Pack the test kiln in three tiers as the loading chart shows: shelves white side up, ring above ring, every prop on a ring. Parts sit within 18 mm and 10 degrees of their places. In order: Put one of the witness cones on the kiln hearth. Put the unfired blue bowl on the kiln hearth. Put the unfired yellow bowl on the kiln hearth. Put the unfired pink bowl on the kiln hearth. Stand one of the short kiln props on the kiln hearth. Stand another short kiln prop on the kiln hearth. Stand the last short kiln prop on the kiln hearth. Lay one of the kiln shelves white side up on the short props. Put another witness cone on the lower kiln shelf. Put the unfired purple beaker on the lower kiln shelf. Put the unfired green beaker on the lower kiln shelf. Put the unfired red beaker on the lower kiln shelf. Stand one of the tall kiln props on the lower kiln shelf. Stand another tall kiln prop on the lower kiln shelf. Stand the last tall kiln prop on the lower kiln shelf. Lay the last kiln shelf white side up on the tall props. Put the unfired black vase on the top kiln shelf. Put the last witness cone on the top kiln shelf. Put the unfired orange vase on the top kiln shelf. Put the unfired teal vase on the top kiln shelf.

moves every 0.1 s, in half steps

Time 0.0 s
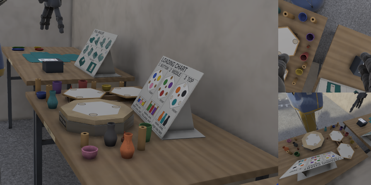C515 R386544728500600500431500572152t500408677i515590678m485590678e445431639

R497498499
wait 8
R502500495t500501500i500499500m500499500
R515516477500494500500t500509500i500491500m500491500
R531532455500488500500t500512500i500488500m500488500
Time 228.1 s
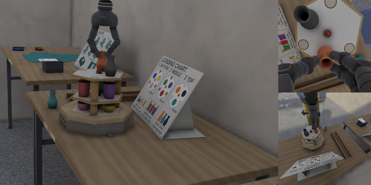C515 R468556613500600500400500503018t500479676i515519678m485520678e474430512

Rt500497500i500504500m500504500
Rt500492500i500509500m500508500
Rt500484500i500516500m500516500
Rt500481500i500519500m500518500
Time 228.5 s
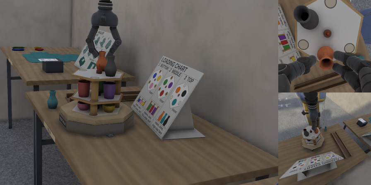C515 R468556613500600500400500503035t500471676i515528678m485529678e474430512

R496496500
hold
hold
hold
hold
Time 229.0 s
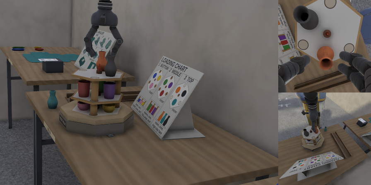C515 R467555612500600500400500503062t500457676i515542678m485542678e474430512

R498468501
R495440503
R479430508
R461442515e489466510
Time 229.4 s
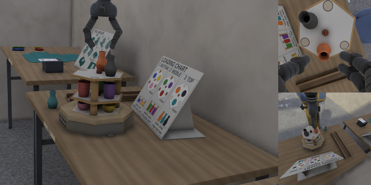C515 R465545613500600500400500503063t500457676i515542678m485542678e472425510

R437466527e496476531
R418496537e504492547
R408528540498500501500
R408546540
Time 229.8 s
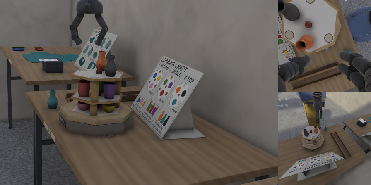C515 R449546620501600499400501503063t500457676i515542678m485542678e472422520

R410558539
R414566539e516542577
R415570536e514544580
R420572536e514554580
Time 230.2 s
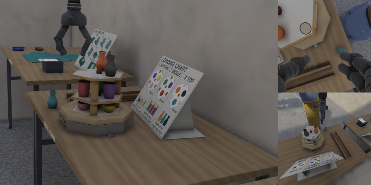C515 R431561628500600499400500503063t500457676i515542678m485542678e475430539

R421576535e512560581
R426580535e508564583
R429582533e504568583
R433582531
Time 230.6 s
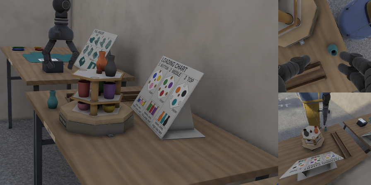C515 R416578635500600499400500503063t500457676i515542678m485542678e476442558

R440586528
R453584522
R469576513e497566539
R483562506
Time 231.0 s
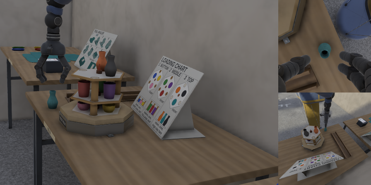C515 R408595639500600499400500503063t500457676i515542678m485542678e475458572

R492536502
hold
R498498501
hold
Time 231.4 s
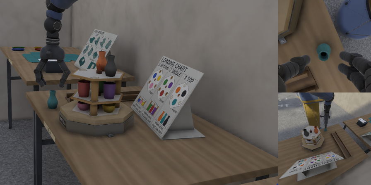C515 R408599639500600500400500503063t500457676i515542678m485542678e475461573

R498502501t500504500i500496500m500496500
R503518501t500512500i500488500m500488500
R504534500i500488500m500488500
R503542501t500512500i500488500m500488500
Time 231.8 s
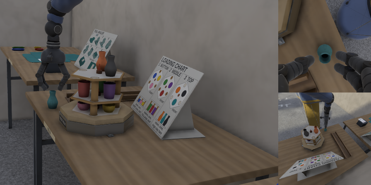C515 R409604639500600500400500503042t500467676i515532678m485532678e476465573

R501538502t500512500i500488500m500487500
R498528501t500512500i500488500m500487500
R496516500t500501500i500499500m500498500
R498506501t500505499i500496499m500496499
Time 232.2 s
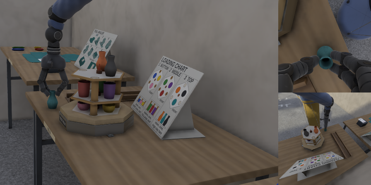C515 R409609640500600500400500503023t500477677i515522678m485522678e476470574

R498502501t500507497i500495498m500494497
Rt500508498i500493498m500493498
R498500501
Rt500506498i500495499m500495499
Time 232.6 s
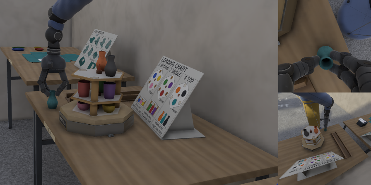C515 R409610640500600500400500503017t500480676i515520677m485519677e476471574

hold
Ri500495499
Rt500506498
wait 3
R497500499
hold
Rt500507498i500494498m500494498
R498500501t500508497
Rt500509497i500493498m500493498
R498484501t500510497i500492498m500492498
R498458501e500464496
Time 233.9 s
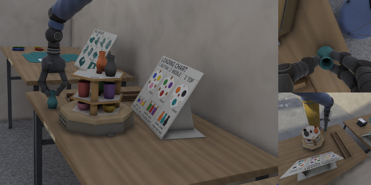C515 R409610639500600500400500503016t500480676i515519677m485519678e476470573

R502430495t500508498i500493498m500493498e503438483
R509408482t500506498i500494498m500494498
R518400469t500508497i500493498m500493498
R526404458t500509496i500492497
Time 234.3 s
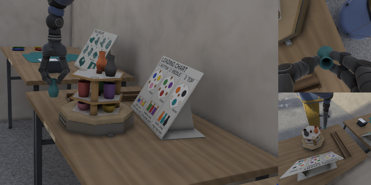C515 R411592636500600500400500503016t500480676i515519678m485519678e477456566

R532406453t500510496m500492497e503424418
R536408451e500422411
R537412450
R540414446
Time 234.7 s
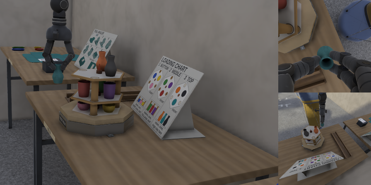C515 R419573625500600501400500503016t500481676i515519678m485519678e477440548

R545416442
R547420443e486444388
R550424444e482452388
R554428442e478458386
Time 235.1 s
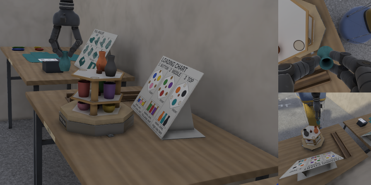C515 R429556613500600501400500503016t500481676i515519678m485519678e474428524

R558434437e475468383
R562440437e472478386
R567454437e473492393
R566474440e477504406
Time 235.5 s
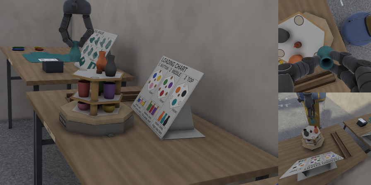C515 R443544599500600500400500503016t500481676i515519678m485519678e469423500

R556502452e487518430
R540530469e499530462
R523544484e507534483
R508544494e510532493
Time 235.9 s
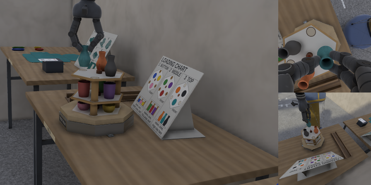C515 R452548591499600500400499503016t500481676i515519678m485519678e468427491

R499532498e508524498
hold
Rt500508497m500493498
Rt500506498i500495498m500495498
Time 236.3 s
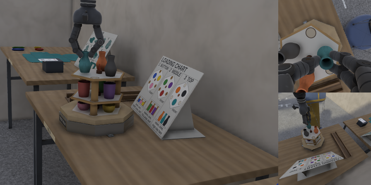C515 R453554591500600500400500503016t500481676i515519678m485519678e469430492

hold
hold
hold
R497496504
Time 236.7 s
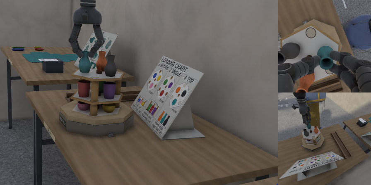C515 R453554591500600500400500503016t500480676i515519678m485519678e469430492

hold
hold
hold
R496500500
R496502500
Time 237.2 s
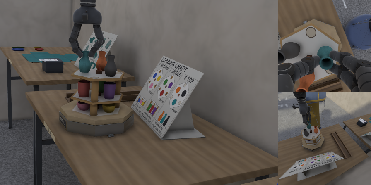C515 R453554591500600500400500503016t500480676i515519678m485519678e469430492

R496506500
R497506499
R497508499
R496506500
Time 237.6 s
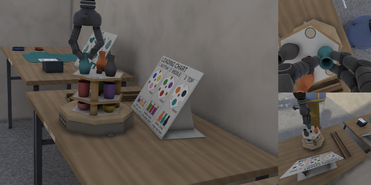C515 R453555591500600500400500503016t500480676i515519678m485519678e469431492

R496506502
R496496502t500507497i500494498
hold
hold
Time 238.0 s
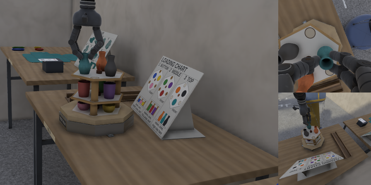C515 R453555591500600500400500503016t500480676i515519677m485519677e469431492

hold
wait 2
Rt500504499i500496499m500497499
Rt500501500i500499500m500499500
Rt500499500i500501500m500501500
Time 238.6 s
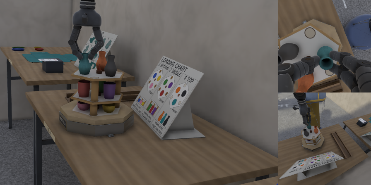C515 R453556591500600500400500503017t500480676i515519678m485519678e469431492

Rt500498500i500503500m500503500
Rt500497500i500504500m500504500
Rt500493500i500507500m500507500
Rt500485500i500515500m500515500
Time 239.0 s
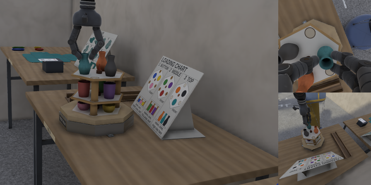C515 R453556591500600500400500503025t500476676i515524678m485523678e469431492

Rt500481500i500518500m500519500
hold
Rm500508500
hold
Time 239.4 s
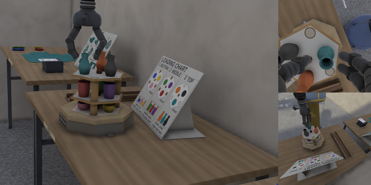C515 R453556591500600500400500503061t500458676i515541678m485541678e469431492

R496494502t500496500i500504500m500504500
R496474502502500499500t500491500i500509500m500509500
R496450502
R487432502
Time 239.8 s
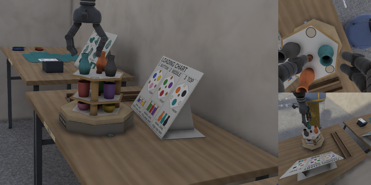C515 R453551591500600501400500503075t500450676i515548678m485548678e468429490

R475426508e482458496
R450430516
R431442523
R423454525
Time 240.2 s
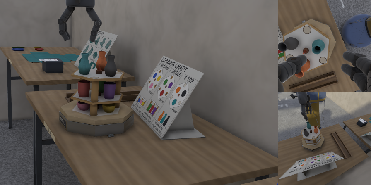C515 R444537593501600501400501503079t500448676i515550678m485550678e465420492

R425464524
R431472519e496472531
R443478515
R465486511
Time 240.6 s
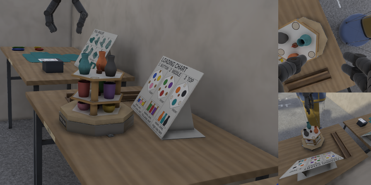C515 R430531597501600500400501503079t500448676i515550678m485550678e464413500

R487494505
hold
hold
hold
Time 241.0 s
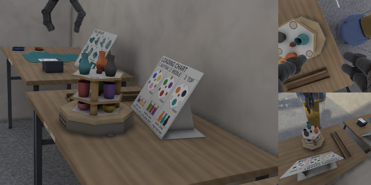C515 R429531598500600500400500503079t500448676i515550678m485550678e464412501

hold
hold
hold
hold
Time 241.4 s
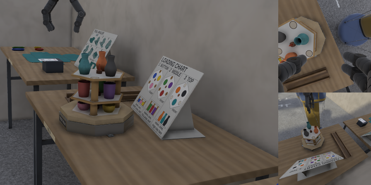C515 R429531598500600500400500503079t500448676i515550678m485550678e464412501

hold
hold
hold
hold
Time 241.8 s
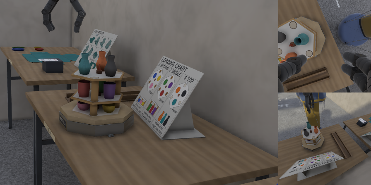C515 R429531598500600500400500503079t500448676i515550678m485550678e464412501

hold
hold
hold
hold
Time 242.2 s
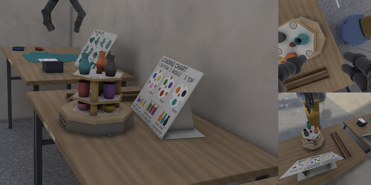C515 R429531598500600500400500503079t500448676i515550678m485550678e464412501

done
